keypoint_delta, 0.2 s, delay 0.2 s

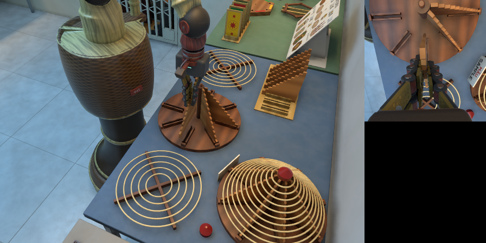R 28 631 687, -1 100 1, 91 1 -41, 5. Base. Camera 825, 0 73 68, 100 0 0

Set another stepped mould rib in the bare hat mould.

R508545521506500498497499502 B500500500
